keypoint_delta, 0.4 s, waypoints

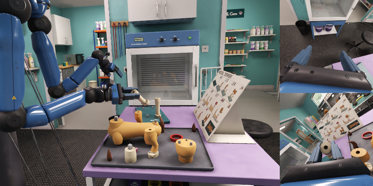R -25 202 911, 97 5 24, 18 53 -83, 31. L -185 165 1370, 35 65 68, 89 0 -47, 94. Base. Camera 393, -1 22 98, 100 4 0

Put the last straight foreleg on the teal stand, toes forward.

R525484588507584406479554461 B500500500
